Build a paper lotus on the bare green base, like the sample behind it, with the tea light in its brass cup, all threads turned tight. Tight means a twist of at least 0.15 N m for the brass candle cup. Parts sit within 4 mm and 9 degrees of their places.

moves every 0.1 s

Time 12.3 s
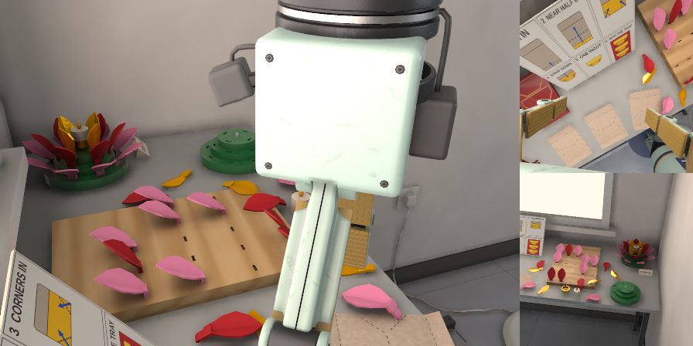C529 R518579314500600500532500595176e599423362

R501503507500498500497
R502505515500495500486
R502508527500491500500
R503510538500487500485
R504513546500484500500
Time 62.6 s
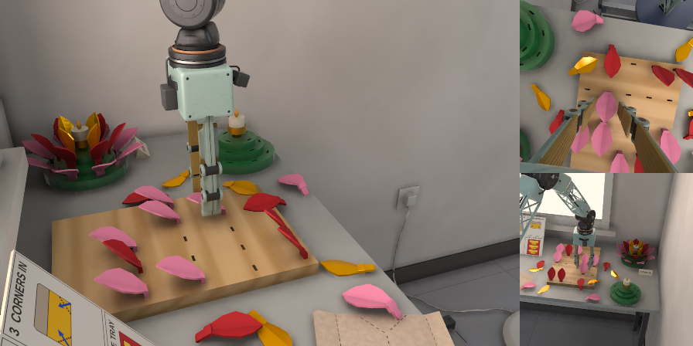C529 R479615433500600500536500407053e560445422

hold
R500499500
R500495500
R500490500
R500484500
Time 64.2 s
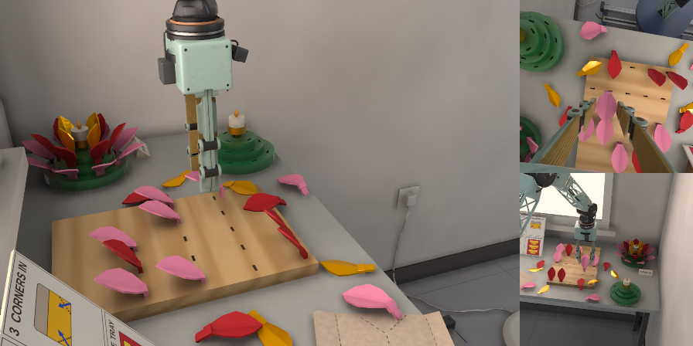C529 R478604436500600500537500407053e565441424

R493498541499496501500
R492499549499495501500
R491499552500494501500
R492499554500494502500
R492499553500494502500
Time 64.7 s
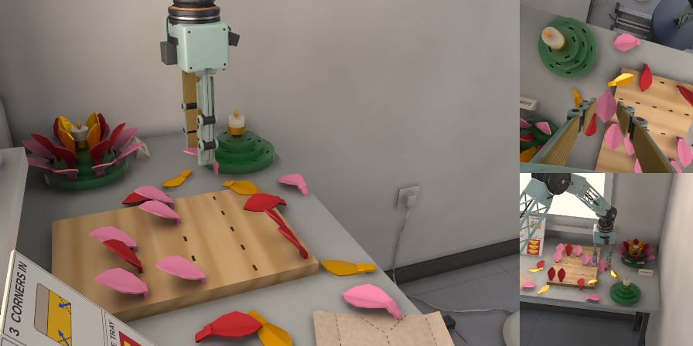C529 R473604462499600498546499411053e564445439

R491498554501494502500
R490500553501495501500
R492502549501495501500
R493507542501495502500
R495512525
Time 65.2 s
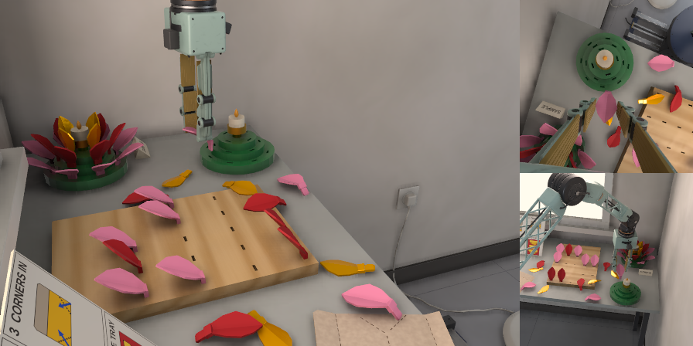C529 R469604490497600496556498417053e561454456

R498513510
R500509501
hold
hold
hold
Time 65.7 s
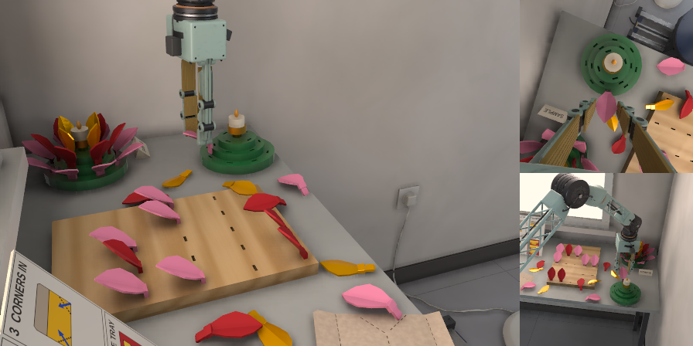C529 R468608492496600497556500417053e560455457

hold
hold
hold
R499503499
R499505499
R500506500
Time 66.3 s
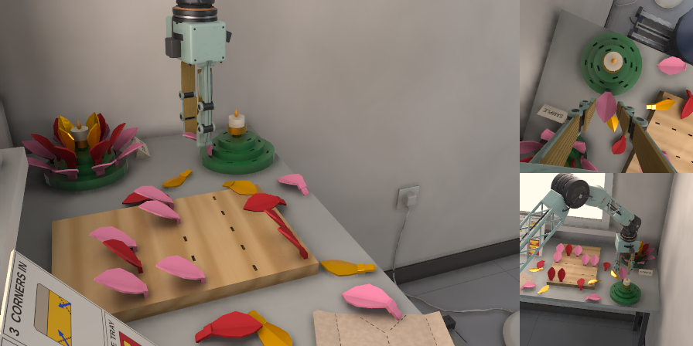C529 R468609492496600497556500417053e560456457

R500505500
R500507500
R500508500
R500507500
R500506500
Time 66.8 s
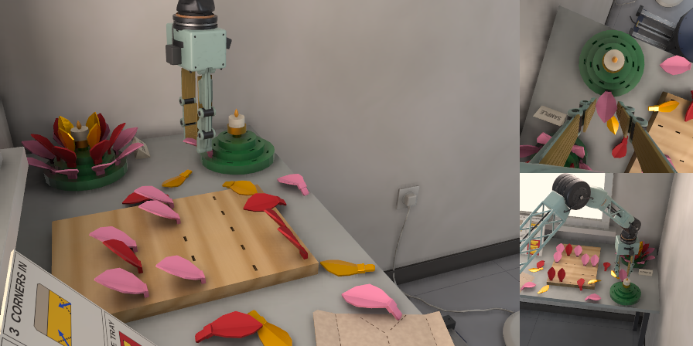C529 R468613492496600497556500417053e558458458

R501504500
R501502500
hold
hold
R500500500500500500507
hold
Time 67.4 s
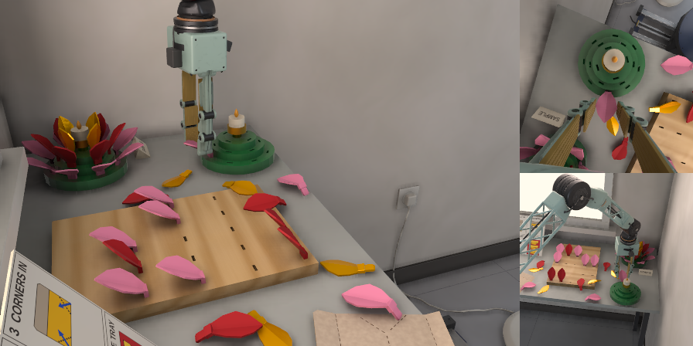C529 R468614492496600497556500417053e558458458

hold
hold
hold
hold
R500494500
R500487499
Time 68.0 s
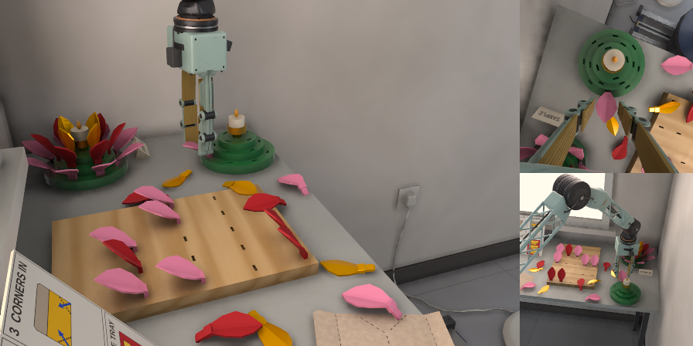C529 R468613492496600497556500417060e559458458

R501478493
R502475484500501500500
R503482468500502501500
R503495455499502501500
R503501449499503501500
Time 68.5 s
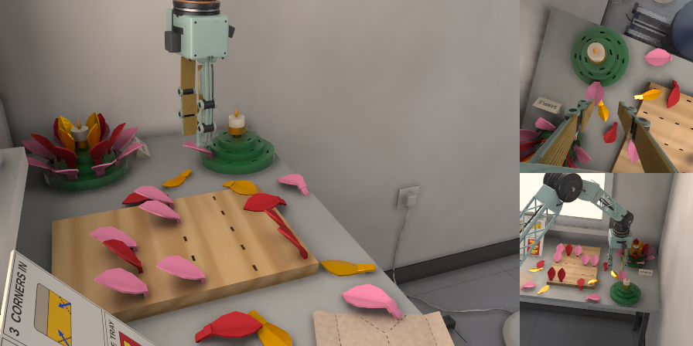C529 R469604479494600497554501416060e563449449

R503501449499503501500
R503500448499503501500
R504502448498503501500
R504501449498503501500
R503500450498502501500
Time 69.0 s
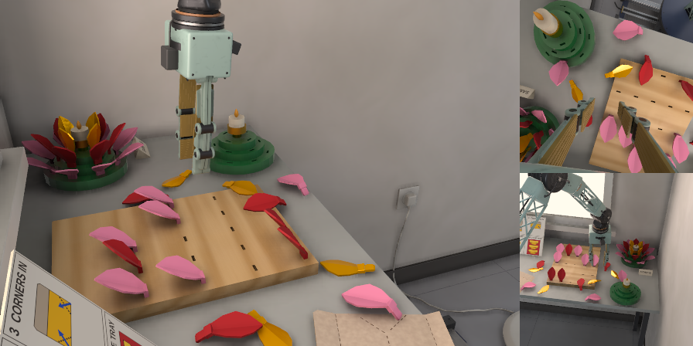C529 R472605451491600497549502413060e565442433

R503501449497502501500
R504501449497503501503
R503500449498503502500
R503501448498503502500
R504502448497503501500
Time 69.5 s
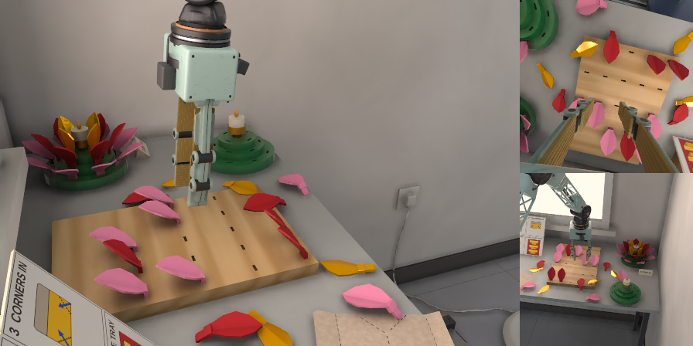C529 R474605422488599496544502410063e568438418

R503501449497502501500
R503501450498502501500
R503500450498503501500
R503501453498503501500
R503501459498502501500
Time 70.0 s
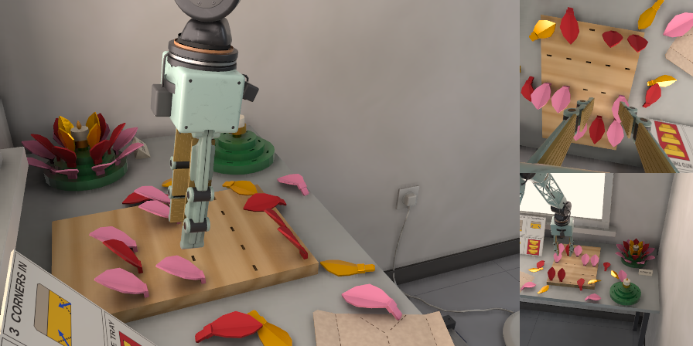C529 R476606394485599496538502408063e569436402

R502500470497501501500
R501500481
R500500492
hold
R500500501499500500500
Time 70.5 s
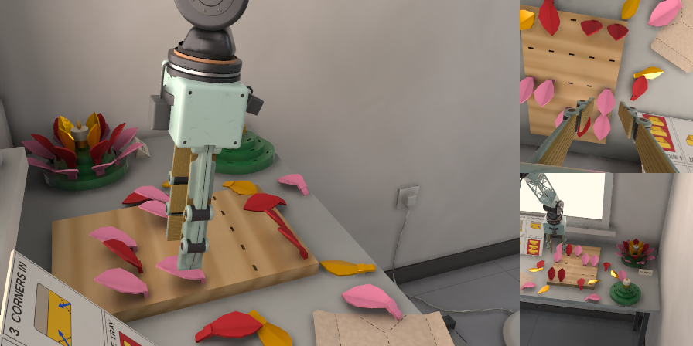C529 R477606385484599494537500407063e570436398

hold
hold
hold
hold
R499505500
R498510500500501500500
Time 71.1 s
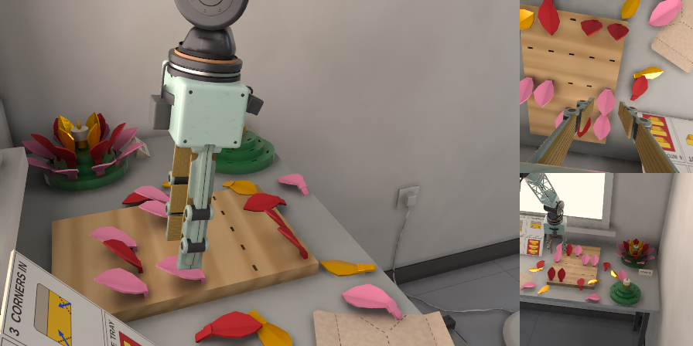C529 R477607385484598493537500407063e569436398

R497515500
R497517499500501500500
R497515499
R498510499
R499503500
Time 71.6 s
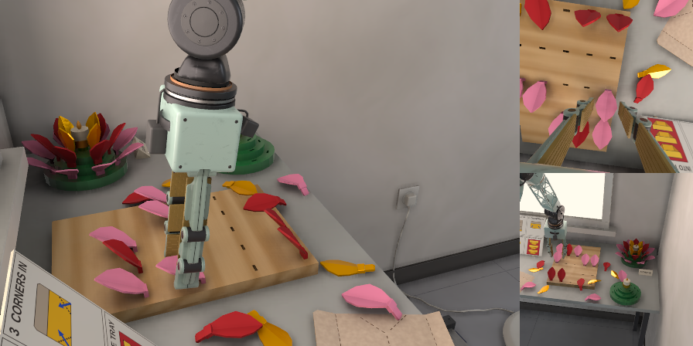C529 R475614385484599494536500407063e564441397

hold
hold
R500500500500500500490
hold
hold
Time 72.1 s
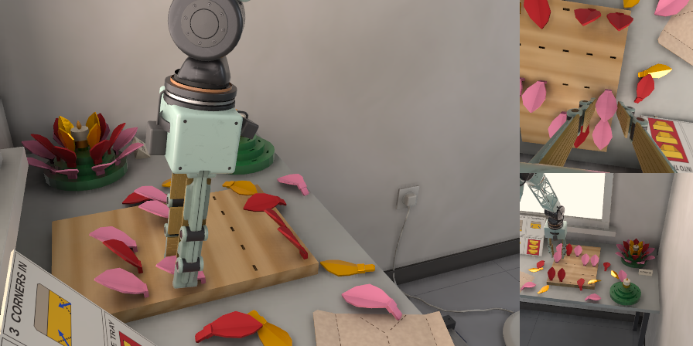C529 R475615385484599494536500407053e564441397

hold
R500497500
R500493500
R500487500
R500482500
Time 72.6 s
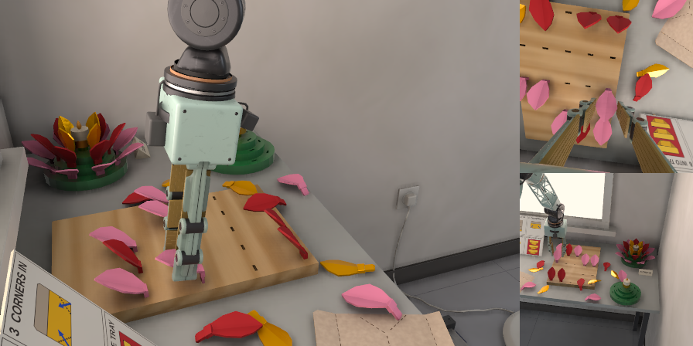C529 R475611385484598493536500407053e566439398

R500481500
R500485500
R500490500
hold
hold
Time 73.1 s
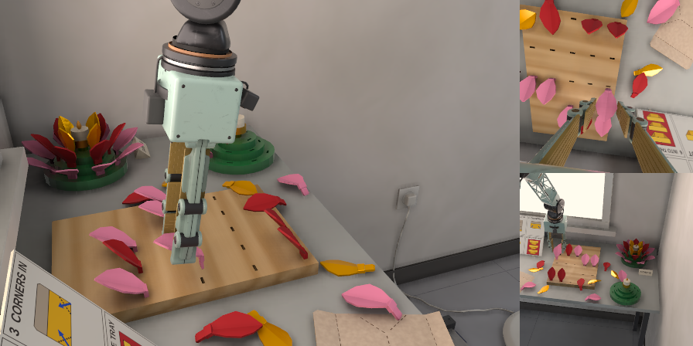C529 R475605385484598494536500407053e570436398

hold
hold
hold
R501500503501498500500
R503500508501495500500
R505500515501491499500
